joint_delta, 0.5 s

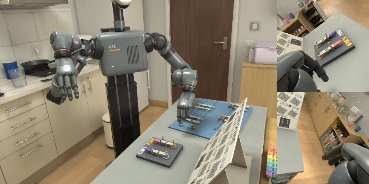R joints 19 38 9 138 41 -115 28, 480 -301 325, 0 1 -100, 100 0 0, 96, tips 17 -13 122, 29 106 123, 6 107 125, -18 107 121. L joints -5 43 -17 130 42 -67 -2, 460 193 82, 1 -2 -100, -77 64 -2, 14, tips 17 -25 124, 25 -68 125, 6 -44 74, -13 -40 66. Torso joints 706. Base. Camera 1334 -260 596, -91 24 -34, 28 96 -7

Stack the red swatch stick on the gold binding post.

R500501499499499501499500t500500500 L303565660540646566331501t500501500i500500500m500500500r500500500 B500500500
